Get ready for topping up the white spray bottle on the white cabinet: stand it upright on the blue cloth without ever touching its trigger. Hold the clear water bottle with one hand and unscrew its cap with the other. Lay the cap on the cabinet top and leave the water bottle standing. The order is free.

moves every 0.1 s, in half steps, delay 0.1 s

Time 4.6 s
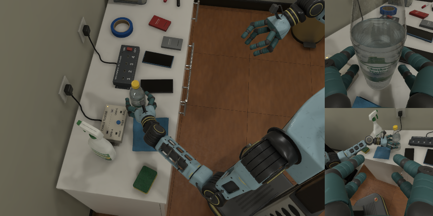C565 R571732418418545464473526593047t519469631i519532631m481532631r481468631e679750435 L468809405467537587594500535069t519540631i519455631m481455631r481544631e542783304

R462516491489520458500t500501500i500499500m500499500r500501500 Lt500495500i500505500m500505500r500495500
R462516491489522458500i500499500m500499500r500501500 Lt500499500i500505500m500505500r500495500
R462516489491522458500 Lt500501500i500505500m500505500r500495500
R462516489491524458500 Lt500501500i500505500m500505500r500495500
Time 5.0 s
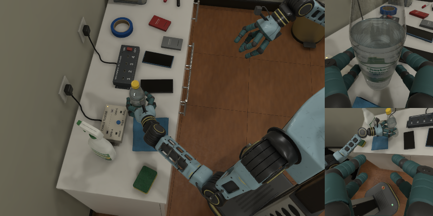C565 R564736417429563469493538592042t519471631i519529631m481529631r481471631e667745440 L468809405467538587594500535059t519536631i519461631m481460631r481538631e542783305

R462516489493524460500 Li500505500m500499500r500495500
R466514491495524462500 Lt500498500i500502500m500502500r500498500
R470514491495522466500 Lt500494499i500507499m500508499r500492499
R476510493497518474500 L502488498t500490499i500514498m500515498r500486498
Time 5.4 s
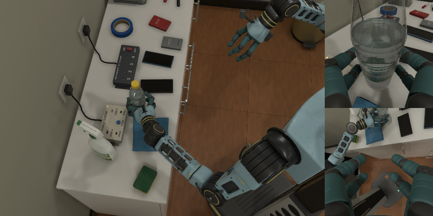C565 R559738416440575473512541590042t519471631i519529631m481529631r481471631e654740442 L468809405467537587594500535058t519537631i519463631m481461631r481536631e542783305

R484508495499512482500 L502476498t500490499i500516498m500516498r500484498
L502456498
R500500498500504496500 L502440498
L504438498
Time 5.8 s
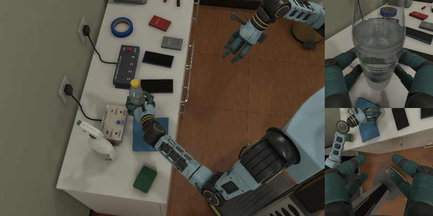C565 R555740415448582477525540588042t519471631i519529631m481529631r481471631e647736442 L467806405467538587594500535052t519533631i519465631m481465631r481533631e542783304

L504448500
L502466500
hold
L502492498
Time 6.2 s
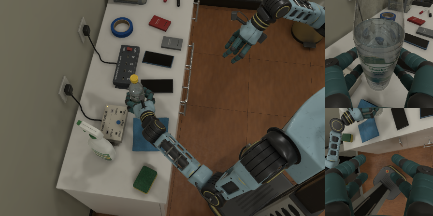C565 R555740415448583477525540588042t519471631i519529631m481529631r481471631e646736442 L468798405468538587594500535050t519533631i519466631m481465631r481533631e541783304

hold
hold
hold
hold
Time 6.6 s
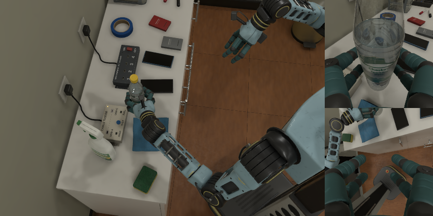C565 R555740415448583477525540588042t519471631i519529631m481529631r481471631e646736442 L468798405467538587594500535050t519533631i519466631m481465631r481533631e541783304

R506498498
L504496500
R506498496
hold
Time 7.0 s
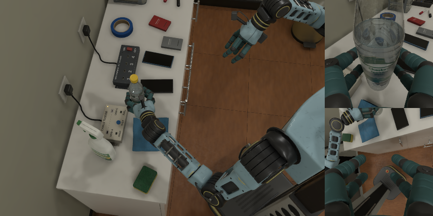C565 R555740415448583477525540588042t519471631i519529631m481529631r481471631e647736442 L468798405468538587594500535050t519533631i519466631m481465631r481533631e541783304

L504496498
hold
hold
R500500498500502498500 L514496498500502500500
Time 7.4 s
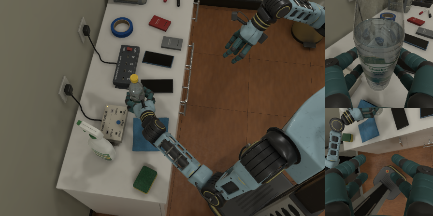C565 R555740415448583477525540588042t519471631i519529631m481529631r481471631e647736442 L468798405468538587594500535050t519533631i519466631m481465631r481533631e541783304

R496502498500506492500 L530496501500504500500
R488506496501512484500 L558496502500510500500
R480510493499518478500 L584496505500514500500
R472514491499524470500 L610496506502518500500
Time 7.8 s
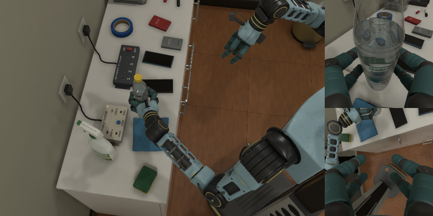C565 R554741415452585479531539587042t519471631i519529631m481529631r481471631e645735442 L473798405470538588595500532050t519533631i519466631m481465631r481533631e543783303

R466514491501528468500 L626496508502522500500
R464516491503530464500 L636496509500524500500
R462516491503532464500 L638496509500526500500
R462518489505532464500 L640496509500526500500
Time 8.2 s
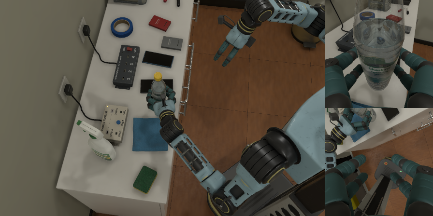C565 R548744414466593485550531581042t519471631i519529631m481529631r481471631e634730440 L493798407480538590598500521050t518533631i519466631m481465631r481533631e551784298

R464518489505532466500 L640496509502526500500
R464518489507532468500 L642494509502524500500
R464518491509532468500e431452456 L640494509502524500500
R466516491511532470500e436448454 L632496509500524500500
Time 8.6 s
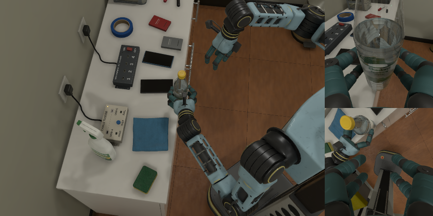C565 R543747412482598491567519572042t519471631i519529631m481529631r481471631e621724434 L512798408491538592600500510050t518533631i519466631m481465631r481533631e559784293

R468514493511530474500e444450452 L618496508500522500500e516494489
R476510493509524480500e455464458 L592496505500518500500e522498491
R484506495506516486500e467474467 L566496502
Re481482481 L538496501500508500500
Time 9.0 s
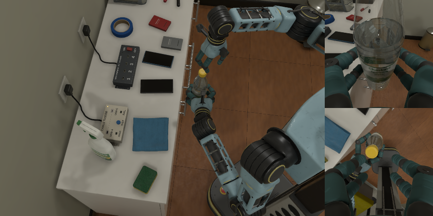C565 R538750411497600498580503560042t519471631i519529631m481529631r481471631e612716426 L532798409502538593600501498050t518533631i519466631m481465631r481533631e565783290

R500500498
hold
hold
hold
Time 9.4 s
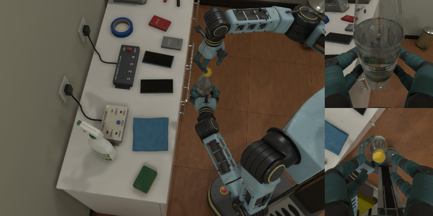C565 R536750411500600500582500557042t519471631i519529631m481529631r481471631e609714424 L536798410505538592600500495050t518533631i519466631m481465631r481533631e566784290

R504506500t500505500i500495500m500495500r500505500
R504514500500502500500
R504530500t500505500i500495500m500495500r500505500
R504544500500504500500t500505500i500495500m500495500r500505500
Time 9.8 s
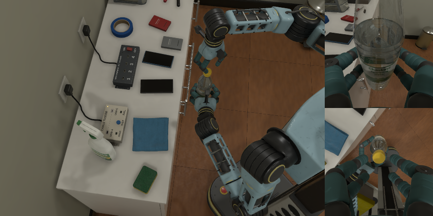C565 R536752411500600500582500557034t519475631i519525631m481525631r481475631e610715424 L536798410505538592600500495050t518533631i519466631m481465631r481533631e566784289

R504556498t500505500i500495500m500495500r500505500
R504558498500504500500t500505500i500495500m500495500r500505500
R504548498t500505500i500495500m500495500r500505500
R504534498t500505500i500495500m500495500r500505500
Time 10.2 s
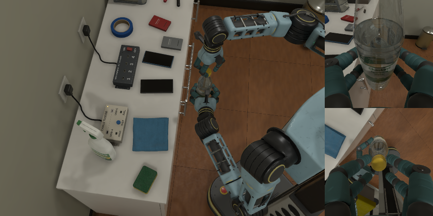C565 R536760411501600500583500555022t519481631i519520631m481520631r481480631e610719425 L536798410505538592600500495050t518533631i519466631m481465631r481533631e566784290

R504518498t500505500i500495500m500495500r500505500
Rt500505500i500495500m500495500r500505500
Rt500505500i500495500m500495500r500505500
Rt500506500i500495500m500495500r500505500
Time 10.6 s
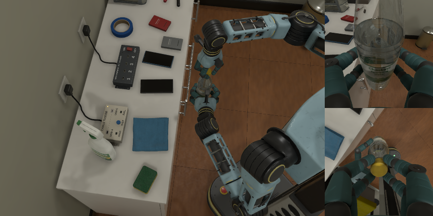C565 R537764411501600500584499555011t519487631i519514631m481514631r481486631e611722425 L536798410505538592600500495050t518533631i519466631m481465631r481533631e566784289

Rt500500499i500494500m500499500r500503500
Rt500503498i500495498m500495498r500505498
Rt500506497i500491496m500489496r500509496
R504500500500498502500t500510496i500488493m500485493r500514493
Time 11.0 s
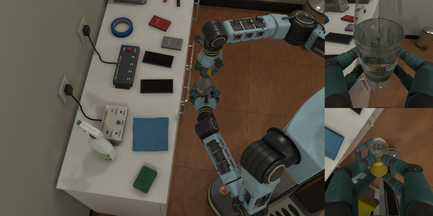C565 R537764411501600500584500555007t519488631i519511632m481513632r481488632e611722425 L536798410505538592600500495050t518533631i519466631m481465631r481533631e566784290

R504498500500478502500i500488494r500513494
R504498500500452500500
R504496498500414500500m500488495
R502496498500386500500e500490500
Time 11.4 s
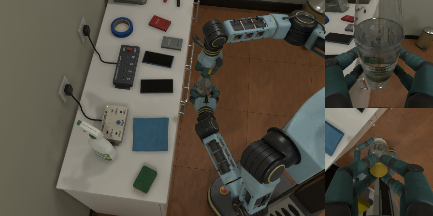C565 R537764411500600500575500567003t519491630i519510630m481510630r481489631e611722426 L536798410505538592600500495050t518533631i519466631m481466631r481533631e566784290

R502496498500366500500 L502498498502500500500
R502496500500358500500
R504498500500356500500
R504498500500356500500 L504498498500500500500
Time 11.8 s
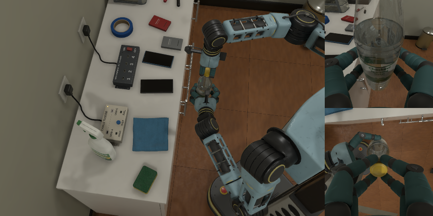C565 R536764411500600500511500599002t519491630i519510630m481511631r481489631e611720426 L536798410505537593600500495050t518533631i519466631m481466631r481533631e566783289

R504496500500356500500e502490502
R504496498500356500500
R504496498500356500500
R504496498500356500500
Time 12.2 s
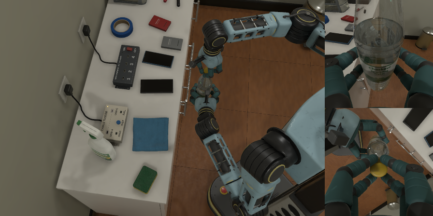C565 R537764411500600500436500577002t519491630i519510630m481511631r481489631e611720426 L537798410505538593600500495050t518533631i519466631m481466631r481533631e566783289

R504496500500354500500
R502496500500354500500e498490500
R502496500500356498500
R502496498500356498500
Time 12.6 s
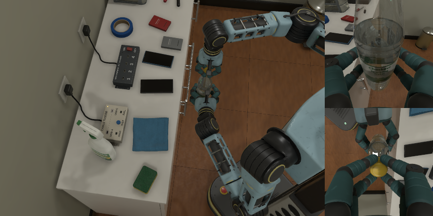C565 R537764411500600500400500506002t519491630i519510630m481511631r481489631e611719426 L537798410505538593600500495050t519533631i519466631m481466631r481533631e566783289

R504496498500356500500
R504496498500356500500
R504496500500356500500e500494502
R504496498500356500500
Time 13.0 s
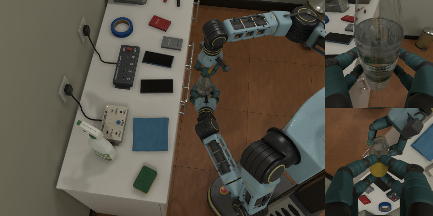C565 R537763411500600500427500432002t519491630i519510630m481511631r481489631e611718426 L536798410505537593600500495050t519533631i519466631m481466631r481533631e566784289

R502496498500356500500
R502496498500356500500
R502494500500354500500
R504494500502354500500e498490498
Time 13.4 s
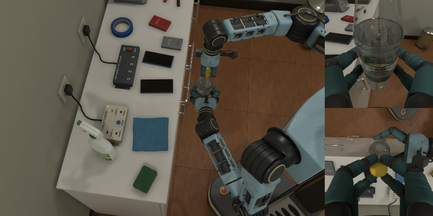C565 R536763411500600499499499400002t519491630i519510630m481511631r481489631e611718426 L537798410505537593600500495050t519533631i519466631m481466631r481533631e566783289

R504492500502356500500
R504490498500356500500
R504490498500356500500
R504490498500360500500
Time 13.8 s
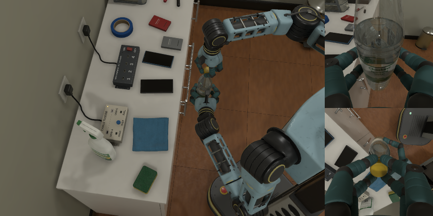C565 R537762411500600500572500430002t519491630i519510630m481511631r481489631e611717426 L537798410505538593600500495050t519533631i519466631m481466631r481533631e566783289

R504490500500386500500e502492500
R504488500500416500500e502490500
R504488498500452500500
R502492498
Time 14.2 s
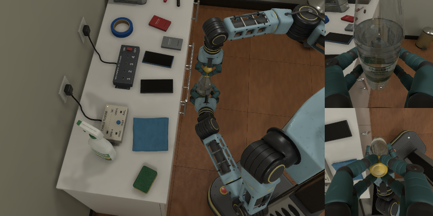C565 R537761411500600500599500485002t519491630i519510630m481511631r481489630e611716426 L537798410505537593600500495050t519533631i519466631m481466631r481533631e566784289

hold
hold
hold
R504490500500502502500
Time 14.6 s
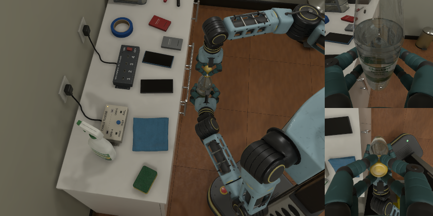C565 R536760411500600500600500491002t519491630i519510630m481511631r481489630e611715426 L537798410505537593600500495050t519533631i519466631m481466631r481533631e566784289

R504482500498506504500 L500498500
R502466500494514506500 L488498498500498500500
R498458498492524510500 L472498497500494500500
R490462498488534514500 L440498494500490500500
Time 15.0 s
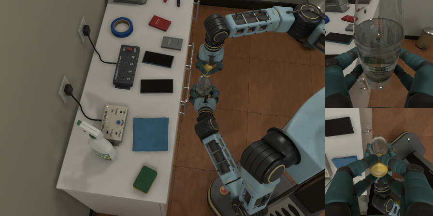C565 R536758411499600499599501488002t519491630i519510630m481511631r481489630e612714426 L536798410505537593600500495050t519533631i519466631m481466631r481533631e566784289

R482470495487540516500 L410500491500484500500
R478482495485544516500 L382500490500478500500
R474490495483544517500 L366500489500476500500
R474496495483544517500 L358500487500474502500
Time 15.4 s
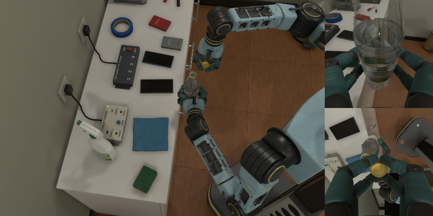C565 R534753411490599493595507468002t519491630i519510630m481511631r481489630e613714427 L523798409498537593600500502050t519533631i519466631m481466631r481533631e562784291

R474498495483544519500 L356500487500474502500
R474504495485544518500 L356500487500472502500
R472512495485544518500e510516508 L354500487500472502500
R468526495483544517500e508522506 L354500487500472500500e467498527
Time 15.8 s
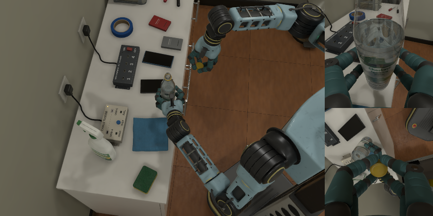C565 R528753410477597488581512442002t519491630i519510630m481511631r481489630e614716429 L496799407483537591598500518050t519533631i519466631m481466631r481533631e553785295

R466540495483544519500 L358502487500474500500e446492544
R462568493483544517500 L378518490500476500500e453492540
R458594493485542518500 L404536493500482502500
R456616490485540518500 L442548494500488502500
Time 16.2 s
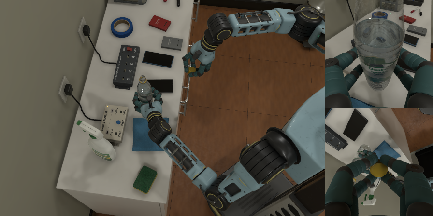C565 R521760409465593487562513423002t519491630i519510630m481511631r481489630e615721430 L474801405471537588595499531050t519533631i519466631m481466631r481533631e545784302

R454628490487538518500 L474548495
R454634490487538516500 L494536498
R454636490487538516500 L504522498
R454636490487538516500 L504510498498498500500
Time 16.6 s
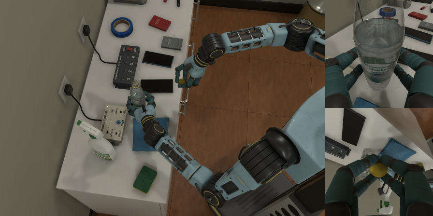C565 R512781408454588488543510410002t519491630i519510630m481511631r481489630e614732427 L468808405468537587594500535050t519533631i519466631m481466631r481533631e542783304

R454636490489538516500
R456634490489536516500
R460628491489536516500
R472618493487538518500
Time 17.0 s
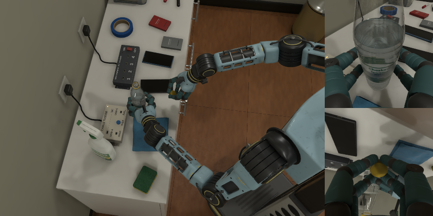C565 R504803407446584493523506403002t519491630i519510630m481511631r481489630e611743418 L468809405467538587593500535050t519533631i519466631m481466631r481533631e542783304

R486606496489536516500
R496584498492530514500
R502562500496520508500
R504540500
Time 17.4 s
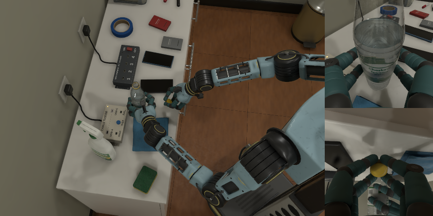C565 R501820406438579498504501400002t519491630i519510630m481511631r481489630e608752408 L468809405467538587593500535050t519533631i519466631m481466631r481533631e542783304

R504524500500504502500
hold
hold
hold
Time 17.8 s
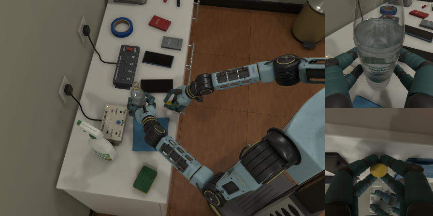C565 R501823406437578500500500400002t519492630i519510630m481511631r481489630e607753404 L468809405467538587594500535050t519533631i519466631m481466631r481533631e542783304

hold
Rt500503499i500492497m500502500r500498500
hold
Rm500502500r500498500
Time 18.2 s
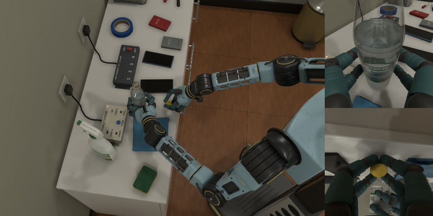C565 R501823406437578500500500400002t519492630i519509630m481513631r481488631e607753404 L468809405467538587594500535050t519533631i519466631m481466631r481533631e542783304

Rm500502500r500498500
hold
Rm500502499r500498499
Rm500502499r500498499
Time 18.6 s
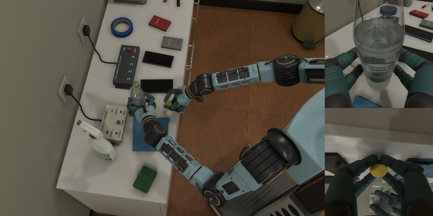C565 R501823406437578500500500400001t519492630i519509630m481514631r481486631e607753404 L468809405467538587594500535050t519533631i519466631m481466631r481533631e542783304

hold
hold
Rm500505501r500495501
Rm500505501r500495501
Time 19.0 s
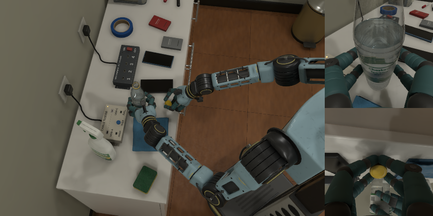C565 R501823406437578500500501400000t519493629i519506629m481517630r481483630e607753404 L468809405467538587594500535050t519533631i519466631m481466631r481533631e542783304

Rm500505501r500494501
Rm500504500r500495501
Rm500504500r500495500
Rt500478502i500521502m500505500 L502500500t500497500i500506499m500506499r500493499
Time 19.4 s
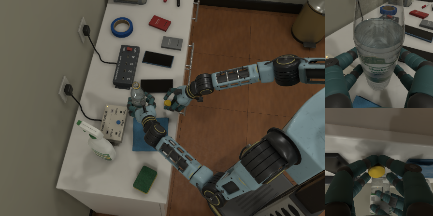C565 R501823406437578500500501400000t519493629i519506629m481522631r481477631e607753404 L468809405467538587594500535050t519533631i519466631m481466631r481533631e542783304

Rt500461500i500533502m500516500r500486499 L502500498t500501500i500499500m500499500r500499500
R504500498t500453499i500542502m500522500r500480500 Lt500502500i500498500m500498500r500502500
Rt500458494i500539499m500518500 L502500498t500504500i500496500m500496500r500504500
Rt500485498i500535497r500489500 L504498492t500510500i500491500m500491500r500511500
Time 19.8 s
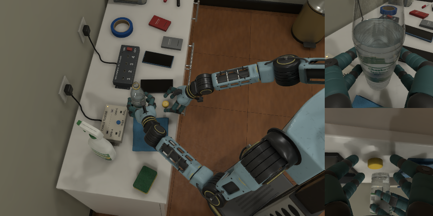C565 R501823406437578500500500400063t518452630i519531631m481539631r481462631e607753404 L468809404467538587594500535055t519535631i519464631m481463631r481535631e542783304

R502500498t500505502i500527496 L509494478t500522500i500477499m500477499r500524499
Rt500513504 L518488457t500521500i500479500m500480500
Rt500510503i500501500 L528482429
R506492498t500507502i500488503 L531480401500494500500i500494500m500495500r500506500
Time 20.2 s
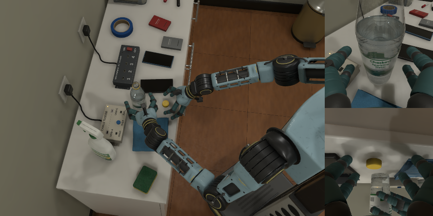C565 R501824406437578500500500400095t518450630i519561628m481545631r481455631e607753404 L470809400467538587593500536096t518556631i519444631m481444631r481555631e543783301

R508486498t500505501i500485503e505494516 L526478379498484500500
R512474500i500488502e511492530 L515480366498474498500
R516458501t500500499e520488545 L503484360496466498500
R524442499e528486557 L491488358496460498500
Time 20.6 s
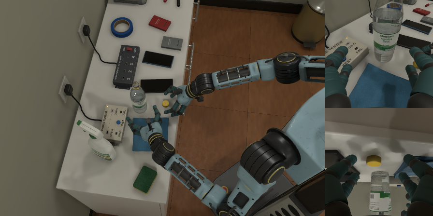C565 R501822406437578500500501400077t518456632i519549630m481545631r481455631e608753406 L473806384462539584591500542102t518559631i519441631m481441631r481559631e553782288

R530428499 L481490357496458498500
R542420497t500499500 L465492361496458498500
R560416498 L449492368494458496500
R580416497 L432494380494460496500
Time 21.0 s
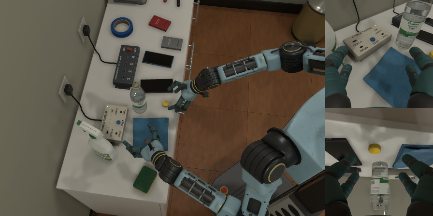C565 R506810406437578500500501400075t518455631i519546631m481545631r481455631e614750416 L469804358443542571578499562102t518559631i519441631m481441631r481559631e566780280

R596420495 L422494395494462496500
R602426496 L427494417496468498500
R598434495 L442496440496476498500
R582446495 L463496463498484500500
